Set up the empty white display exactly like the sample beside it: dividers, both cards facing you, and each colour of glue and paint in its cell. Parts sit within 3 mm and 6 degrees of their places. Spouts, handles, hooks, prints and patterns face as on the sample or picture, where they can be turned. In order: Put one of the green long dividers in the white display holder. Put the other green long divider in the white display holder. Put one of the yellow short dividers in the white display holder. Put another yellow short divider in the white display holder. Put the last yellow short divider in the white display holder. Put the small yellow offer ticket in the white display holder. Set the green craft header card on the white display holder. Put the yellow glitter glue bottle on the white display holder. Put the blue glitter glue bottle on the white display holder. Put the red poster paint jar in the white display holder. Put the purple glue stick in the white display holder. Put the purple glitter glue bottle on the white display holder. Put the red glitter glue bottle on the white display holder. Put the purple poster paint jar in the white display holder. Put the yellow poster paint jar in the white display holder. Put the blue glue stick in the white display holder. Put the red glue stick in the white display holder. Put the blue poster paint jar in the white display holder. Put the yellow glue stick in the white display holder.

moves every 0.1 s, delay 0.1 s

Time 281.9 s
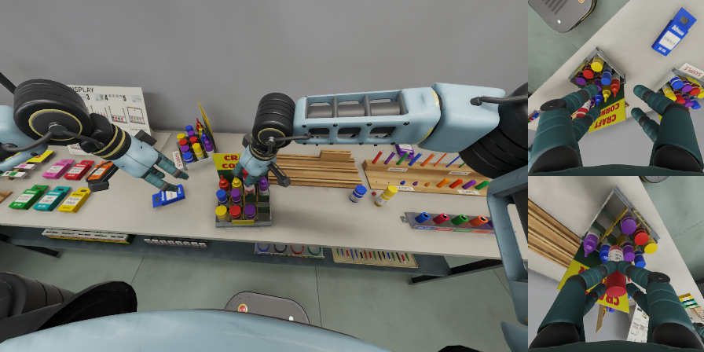C551 R492595326477594525428501431000t519494630i519508630m481521631r481478631e577532290 L443586318525593526424502565045t518531631i519469631m481469631r481531631e375549251

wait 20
R500506499500501501500
R500514499
R500528499
R501538499500501501500
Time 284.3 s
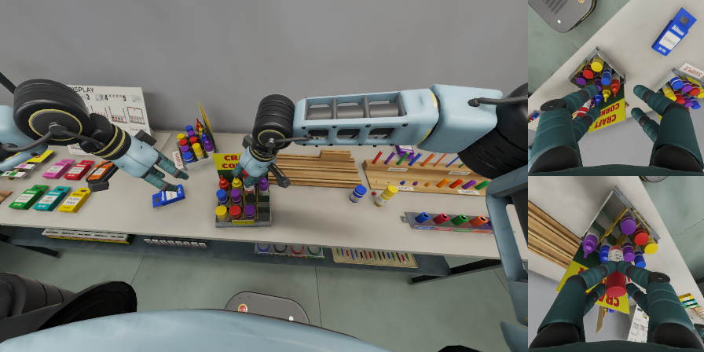C551 R491597326476594525428500431000t519494630i519508630m481521631r481478631e577533290 L443586318525593526424502565045t518531631i519469631m481469631r481531631e375549252

R501546498
R501550498
R501550498
R501547498
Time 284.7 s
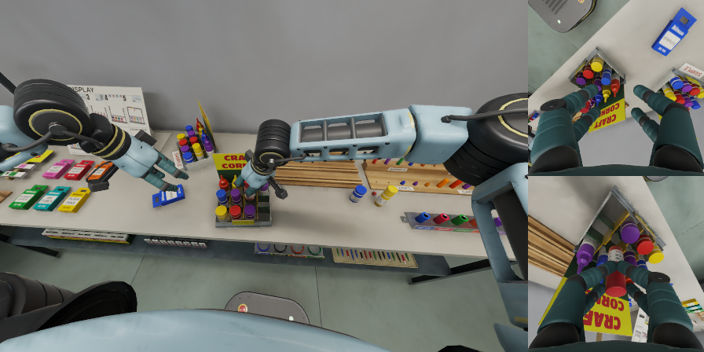C551 R491609326476594525427500432000t519494630i519508630m481521631r481478631e576538292 L443586318525593526424502565045t518531631i519469631m481469631r481531631e375549251

R501539498
R501530498e494512503
R501519498
R501511499
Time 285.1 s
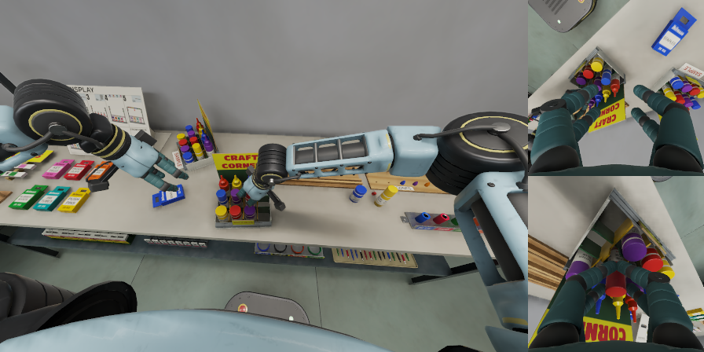C551 R491622326476594525427499432000t519494630i519508630m481521631r481478631e574545293 L443586318525593526424502565045t518531631i519469631m481469631r481531631e375549251

hold
hold
R501501499i500496499
hold
hold
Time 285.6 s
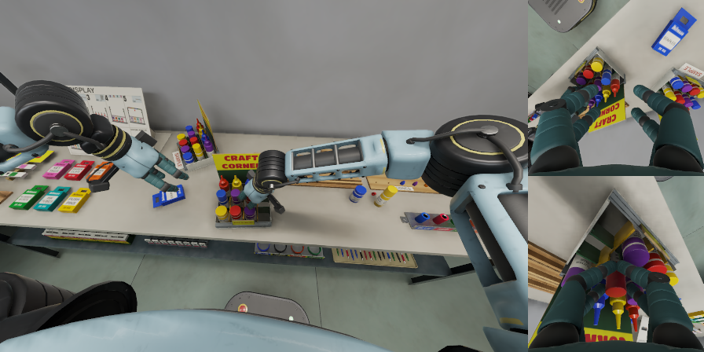C551 R491625326476594525427500432000t519494630i519507631m481521631r481478631e574546293 L443586318525593526424502565045t518531631i519469631m481469631r481531631e375549251

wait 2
R501500499
R501499499t500497500i500502499m500498499r500502499
Rt500483502i500516501m500507500r500493500
Rt500474501i500528501m500516500r500485500
Rt500473500i500528500m500517500r500484500
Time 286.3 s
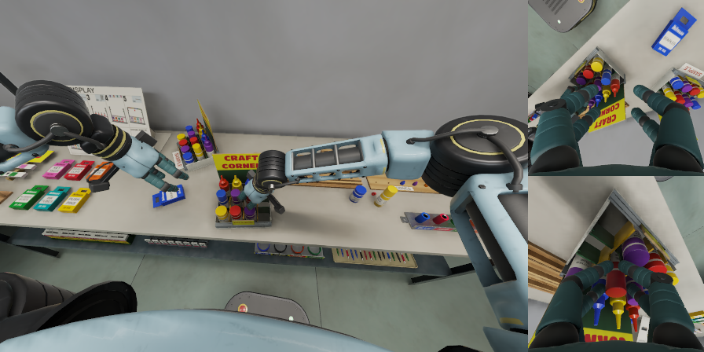C551 R492625326476594525427500432014t519484632i519515631m481524631r481475631e574546293 L443586318525593526424502565045t518531631i519469631m481469631r481531631e375549251

Rt500481499m500512500
Ri500510499
hold
R501498499t500499500
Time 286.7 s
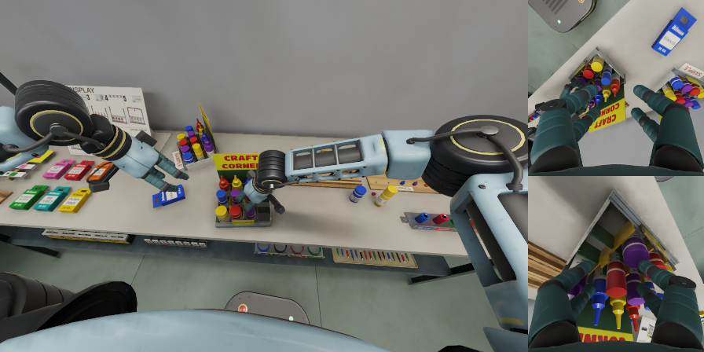C551 R491625326476594525427500432061t519461631i519538631m481538631r481461631e574546293 L443586318525593526424502565045t518531631i519469631m481469631r481531631e375549251

R501492499
R503485498
R515477493
R530474487501499501500
R548479484502499501500
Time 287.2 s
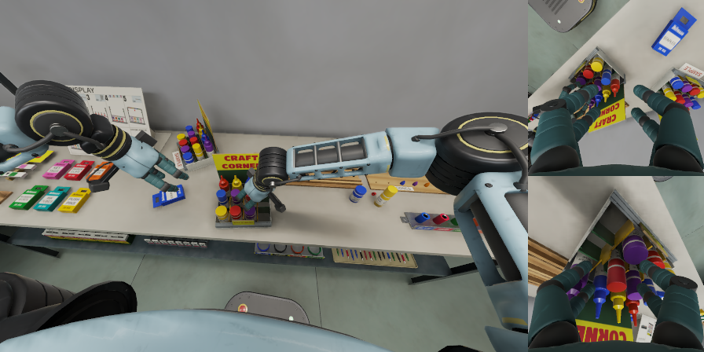C551 R492622326476594525427500432062t519461631i519539631m481539631r481461631e575544293 L443586318525593526424502565045t518531631i519469631m481469631r481531631e375549251

R561487484502499502500
R570495488502498502500e563494467
R573500493502498502500e564498461
R574503500502498502500e560501457
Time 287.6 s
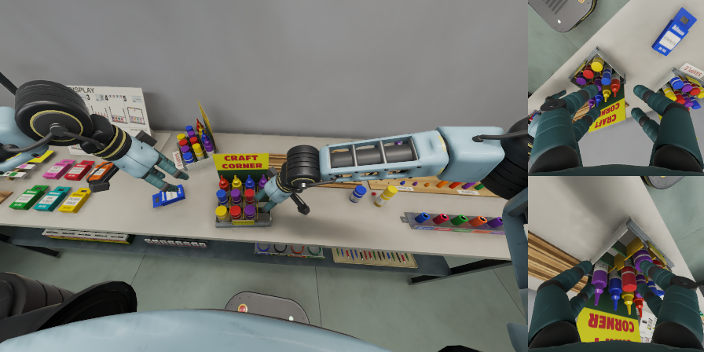C551 R508617322474593527428500431062t519461631i519539631m481539631r481461631e592540286 L443586318525593526424502565045t518531631i519469631m481469631r481531631e375549251

R574503506502498502500e554505455
R574503512502499502500e547508455
R573504516502499502500e542509455
R572504521503499502500e534511459
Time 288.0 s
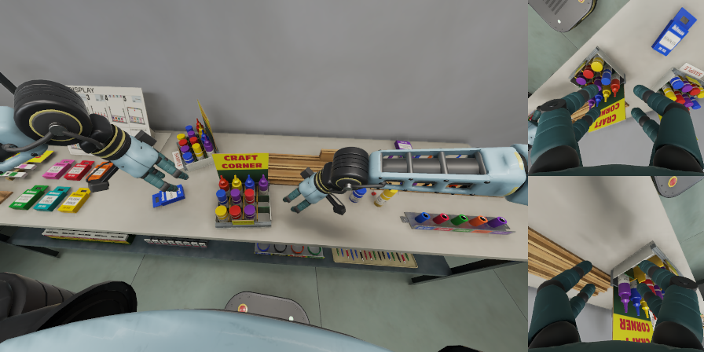C551 R530618323471591529430500429062t519461631i519539631m481539631r481461631e609541273 L443586318525593526424502565045t518531631i519469631m481469631r481531631e375549251

R571504524503498502500e528511462
R571504526e521512469
R570503526503498502500e516512474
R570503526e513511478
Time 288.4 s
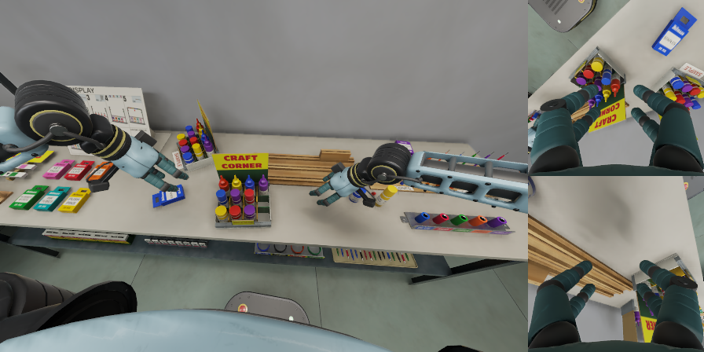C551 R551619331468590530431499428062t519461631i519539631m481539631r481461631e618544261 L443586318525593526424502565045t518531631i519469631m481469631r481531631e375549251

R570503524503499502500e510509481
R569505522503499501500
R565507519503499501500
R551510513
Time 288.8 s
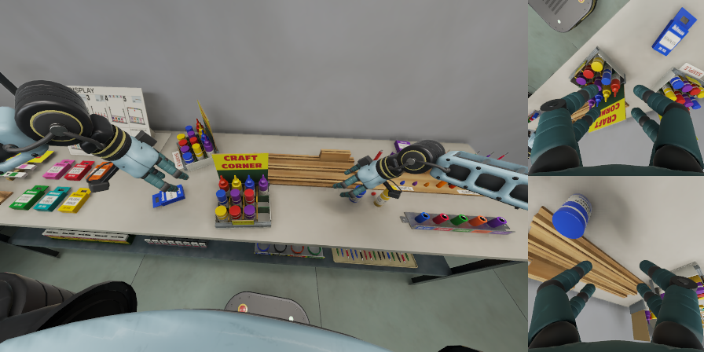C551 R572620338465588532432499427062t519461631i519539631m481539631r481461631e622548255 L443586318525593526424502565045t518531631i519469631m481469631r481531631e375549251

R536512508502499500500
R520511504
R510509501501500500500
hold
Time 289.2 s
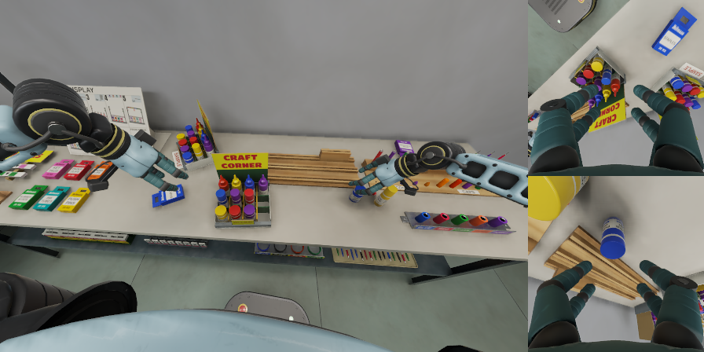C551 R585623342464587533433500426062t519461631i519539631m481539631r481461631e623550254 L443585318525593526424502565045t518531631i519469631m481469631r481531631e375549252

hold
hold
hold
hold
hold
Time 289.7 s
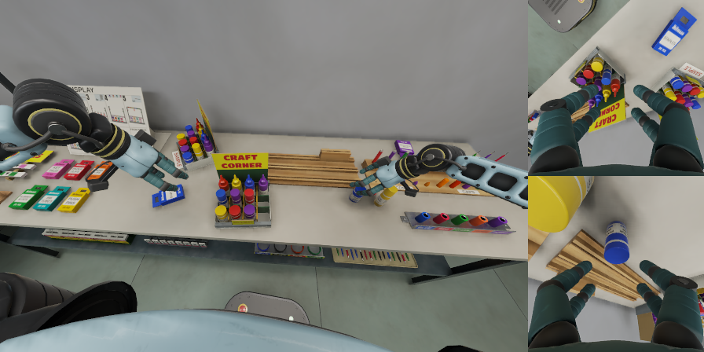C551 R586624342464587533433501426062t519461631i519539631m481539631r481461631e623551254 L443585318525593526424502565045t518531631i519469631m481469631r481531631e375549252

hold
R499499500
hold
hold
R499500499
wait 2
R499506498t500512500i500488500m500488500r500512500
R499513498499500500500
R499516498t500512500i500488500m500488500r500512500
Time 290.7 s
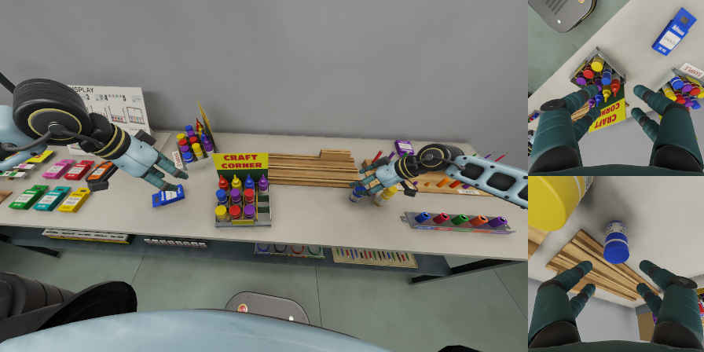C551 R585625342464587533433501426058t519463631i519537631m481537631r481463631e623551254 L443585318525593526424502565045t518531631i519469631m481469631r481531631e375549252

R499516499t500511500i500488500m500488500r500512500
R499511499t500503499i500496499m500495499r500504499
Rt500506498i500490498m500490497r500509498
Rt500510496i500484494m500485494r500514495
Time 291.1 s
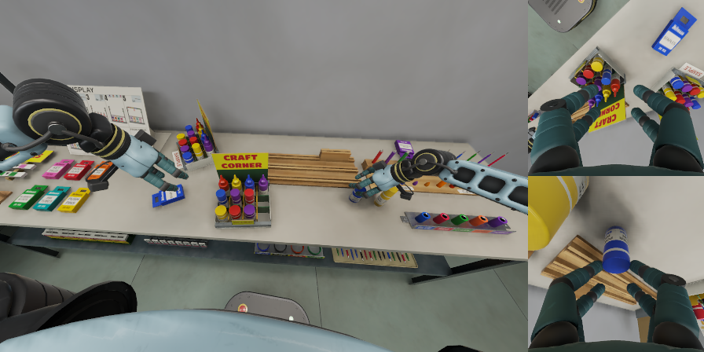C551 R585629342464587533433500426033t519476631i519525631m481523631r481477631e622552255 L443585318525593526424502565045t518531631i519469631m481469631r481531631e375549252

Rt500512496i500481494m500484494r500516494
Rt500514496i500480493m500487495r500514495
Ri500480494m500493498r500507498
Rm500497500
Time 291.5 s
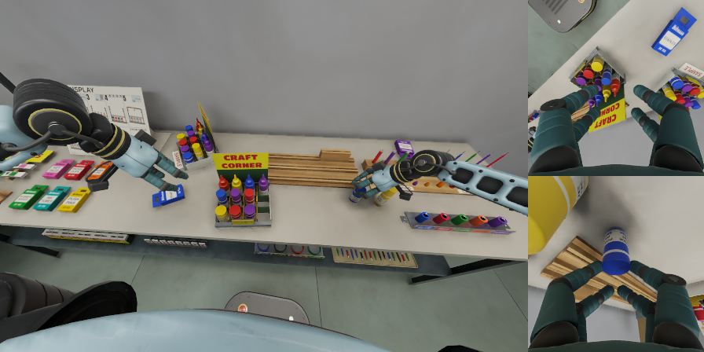C551 R585630342464587533433500426030t519477630i519524630m481508625r481492626e622552256 L443585318525593526424502565045t518531631i519469631m481469631r481531631e375549252

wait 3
R500499499
R500498499
R500494499
R500490499
R500486499
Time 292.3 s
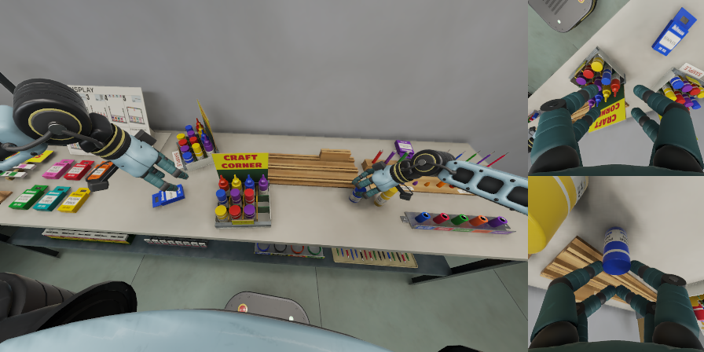C551 R585630342464588532433500426030t519478630i519524631m481506626r481493626e622552255 L443585318525593526424502565045t518531631i519469631m481469631r481531631e375549252

R500484499
R500487499
hold
hold
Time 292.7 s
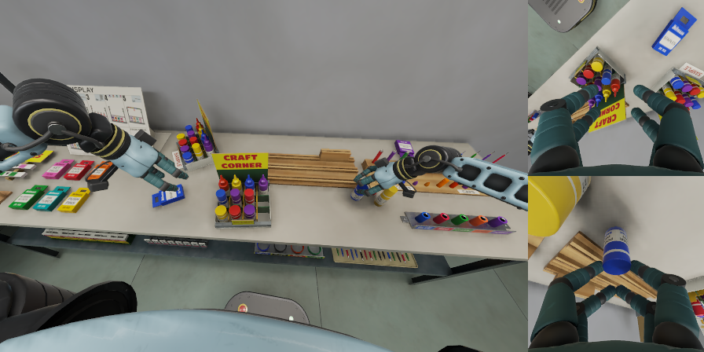C551 R585626342464587533432500426030t519478630i519525631m481506626r481493626e622551254 L443585318525593526424502565045t518531631i519469631m481469631r481531631e375549252

hold
hold
R496493498
R490487497500499500500
R475482493500498500500t500512497i500478492
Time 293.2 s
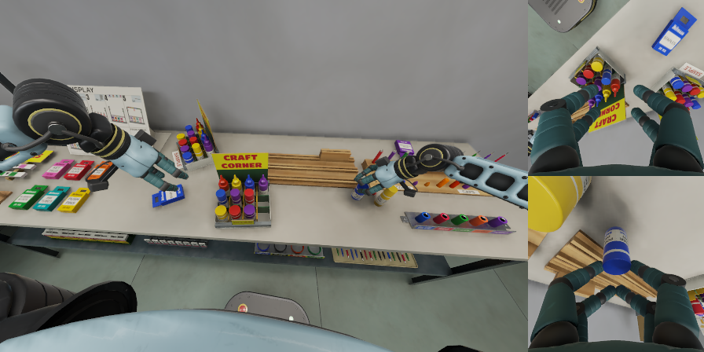C551 R585625342464587533433500426030t519478630i519525631m481506626r481493626e622551254 L443585318525593526424502565045t518531631i519469631m481469631r481531631e375549252

R458480489500496500500
R444481485500495500500e496486507
R435482483500494500500e493486513
R430485482500494500500
